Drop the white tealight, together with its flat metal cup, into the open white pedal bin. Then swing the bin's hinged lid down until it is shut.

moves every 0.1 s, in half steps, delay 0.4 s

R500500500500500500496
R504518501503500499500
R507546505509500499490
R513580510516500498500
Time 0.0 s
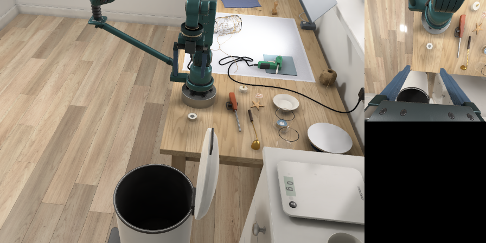C542 R513657487500600500599500490080

R518608514522500498496
R521628517525500497500
R522638522527502498500
R520640525527502496500
R519636529527502498500
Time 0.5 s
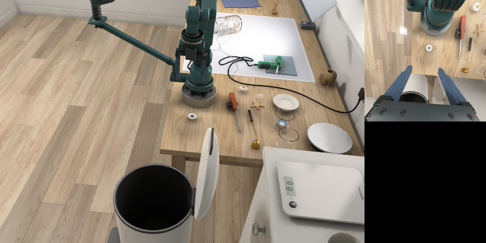C542 R514664487500600505599500490066

R513622531523500496500
R510604530520500497500
R506574524
R503544514509500499500
hold
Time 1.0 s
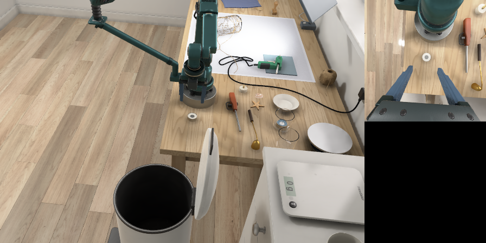C542 R518690491502597523599500489066

hold
hold
hold
R502520505
R504540512
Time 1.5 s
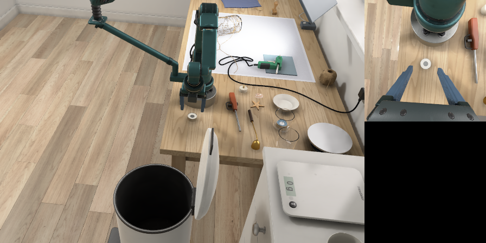C542 R519702495503595531599500490066

R503556519
R503562520
R503556519498502499500
R503546514
R503530510
hold
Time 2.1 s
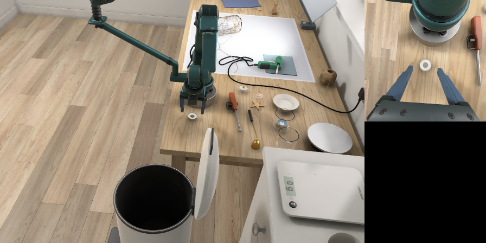C542 R519708496503595531599500490066

hold
hold
hold
R500500500500500500460
R500500500500500500460
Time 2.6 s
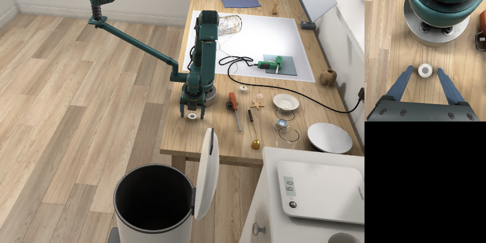C542 R519715499504595530599500489066

R500500500500500500460
R500500500500500500490
R500500500500500500490
R500500500500500500490
hold
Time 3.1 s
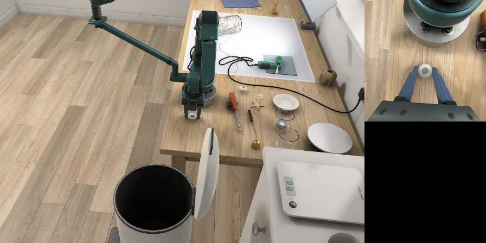C542 R520715499504595530599500489037

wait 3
R497482492
R494462483
R486440460493500501500
R480430436486502503500
R470428408476504506500
R461432388469506507500
R454440372462506509500
R452448362460506510500
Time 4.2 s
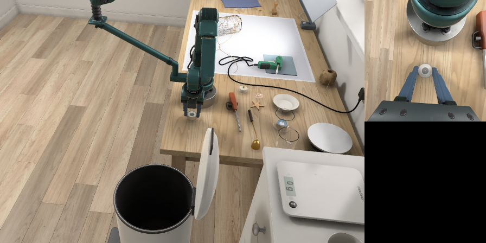C542 R518708494503596528599500489037

R449458357457506511500
R449466353457506511500
R446476349455508510500
R446482349456508508500
R446490349456508508500
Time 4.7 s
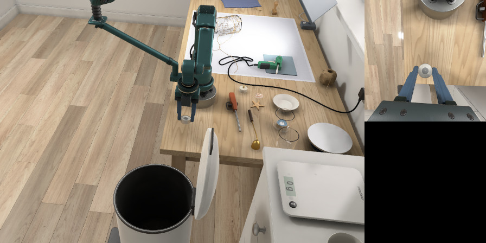C542 R510697471499600506599502485037

R446498349455508510500
R446508349455508510500
R446516349455508510500
R447528352455506510500
R449540357455506510500
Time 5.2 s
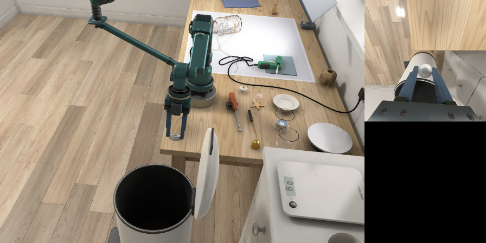C542 R500694443493597479598502479037

R454558366455506510500
R460572379458508509500
R468578403467506506500
R476578430
R487558458488500502500
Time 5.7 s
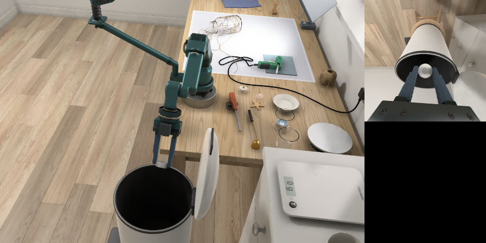C542 R491698418487589455597502475037

hold
hold
hold
hold
hold
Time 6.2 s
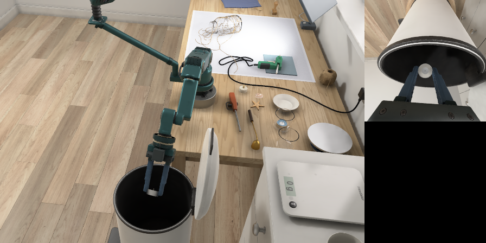C542 R486711402482579442596501472037

R500502500500500500519
hold
hold
R500500500
hold
hold
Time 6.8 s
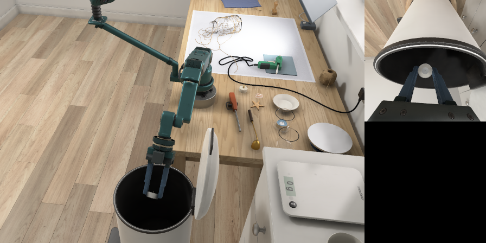C542 R486712402482579441596500472053

R503472508498500499500
R509444516496500499500
R516408526491498496500
R522386530488496493500
R528370533482496491500
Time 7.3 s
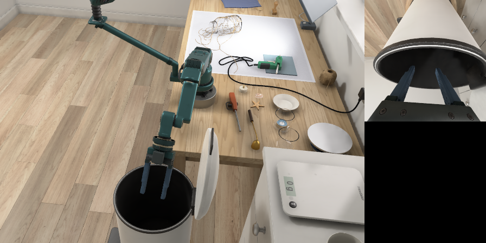C542 R486712402482579441596500472056

R532362534480494490500
R536360534478494489500
R541358533478494489500
R546358531477494489500
R551356529477494489500
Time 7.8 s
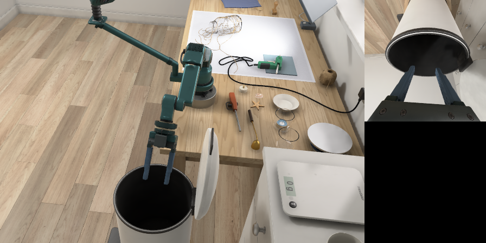C542 R489694406486575435596495474056

R555358524477492489500
R561358520478492489500
R568362512478492489500
R578366503478492489500
R588382485477494489500
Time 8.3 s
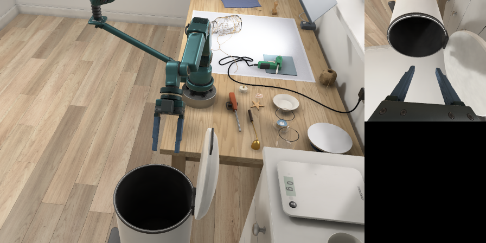C542 R496670412493566425597486478056

R597402463478494489500
R594442436482494491500
R583482417
R561512412
R537526422
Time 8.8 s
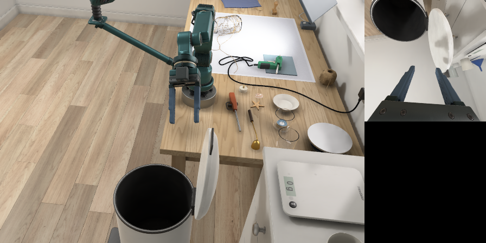C542 R511642413501554416596476486056

R520522445
hold
hold
hold
hold
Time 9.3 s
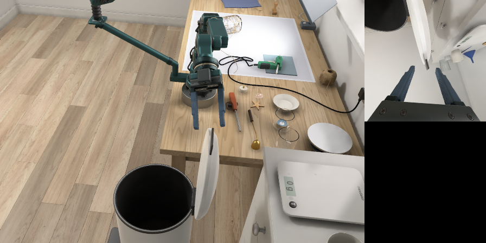C542 R524639399505548413595472489056

hold
R478500502496502494472
R455500504494504489500
R425500509488504480500
R403506511484506474500
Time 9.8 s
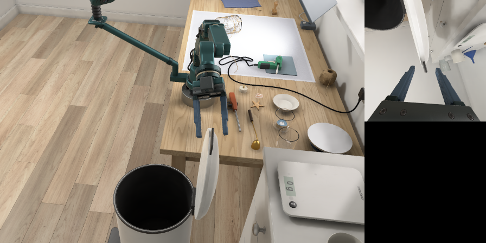C542 R525640397505548412595472490056

R383516514482508469500
R371522515479510466500
R365536515478512463500
R362548516477512461500
R362560516476514458500
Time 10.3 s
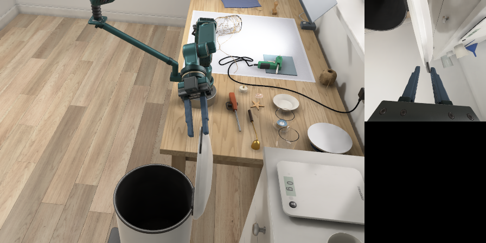C542 R514641398508542410592461490028

R365570515476516458500
R371582515476518458500
R378594514476518458500
R387606513478520457500
R394616512480520458500
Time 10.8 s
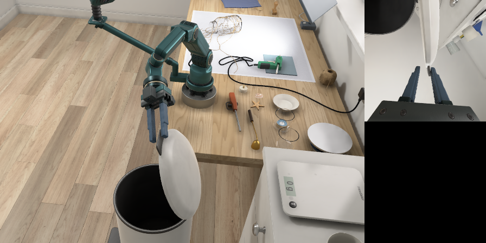C542 R486651401510525404576436491028

R403624511482520458500
R414628511484520459500
R430626509485520462500
R448618507488518465500
R464604505490516470500
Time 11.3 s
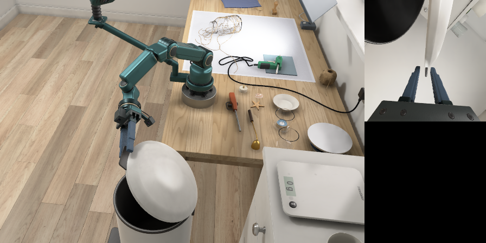C542 R465671403504510401554416494028

R477590504493512474500
R486576503496510479500
R490564503496510483540
R490552509496508488540
R486540520497506490540
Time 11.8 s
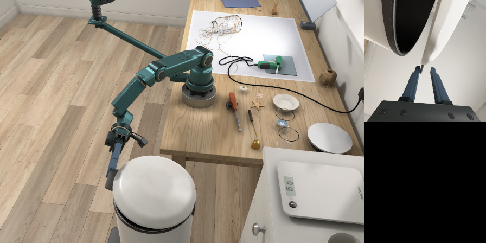C542 R455693404494502400534406496028

R473522547500502494516
R462500573
R463468588500500500500
R470438591
R483420575
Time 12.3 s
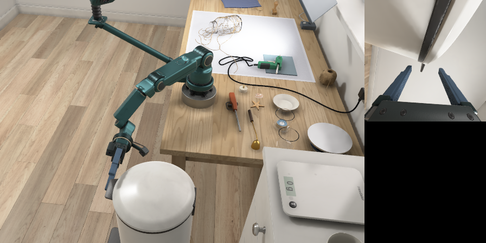C542 R453702406489500401525403497079

R495414556
R502432533
hold
hold
hold
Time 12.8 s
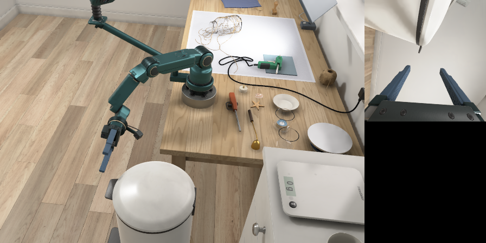C542 R447693422489500401525403497080

hold
hold
hold
hold
hold
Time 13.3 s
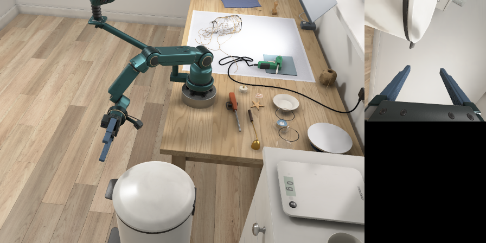C542 R447688424489500401525403497080

hold
hold
hold
hold
hold
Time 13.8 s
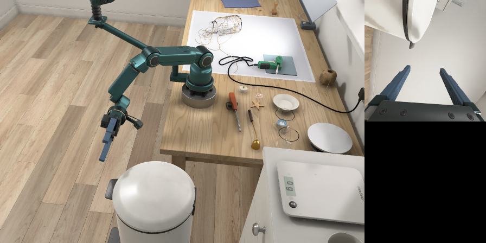C542 R447687424489500401525403497080

hold
hold
hold
hold
hold
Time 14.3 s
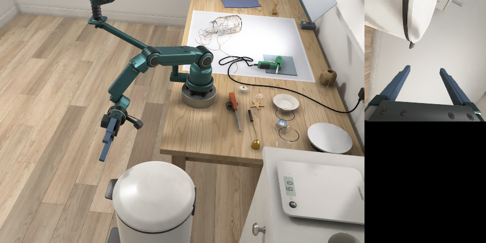C542 R447687424489500401525403497080

done
